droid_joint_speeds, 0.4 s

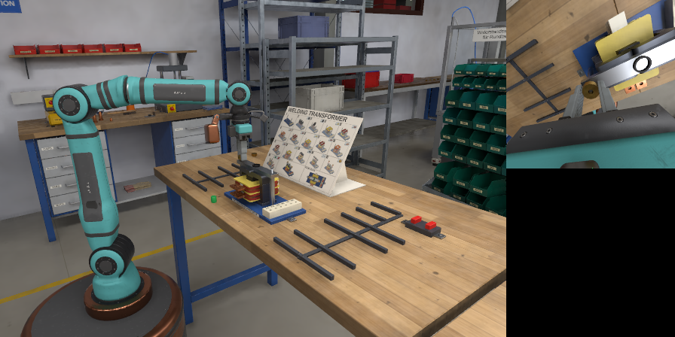R joints 46 -7 101 0 86 163, 427 -373 144, 0 0 -100, -47 -88 0, 27. Base. Camera -443 -1233 495, 70 65 -31, 67 -74 -3

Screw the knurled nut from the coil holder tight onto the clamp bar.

[0.00, 0.00, 0.00, 0.00, 0.00, 0.00, 0.62, 0.000, 0.000, 0.000]
